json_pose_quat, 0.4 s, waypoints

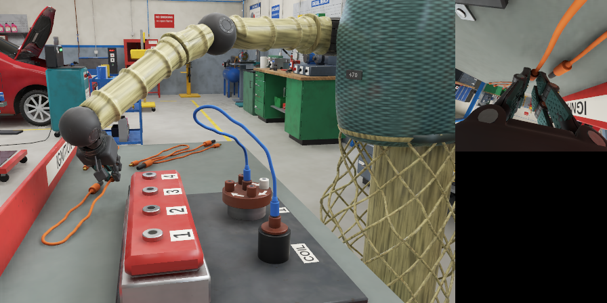R 907 -168 63, -42 -62 -66, 84 -54 -3, 14. Base. Camera 1170 864 384, -50 -83 -25, -86 52 0
{"arm": {"position": [0.907, -0.168, 0.063], "rotation": [0.187, 0.797, 0.442, -0.366], "gripper": 0.014}, "base": [0.000, 0.000, 0.000]}

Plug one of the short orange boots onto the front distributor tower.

{"arm": {"position": [0.800, -0.133, 0.158], "rotation": [0.252, 0.760, 0.541, -0.257], "gripper": 0.000}}
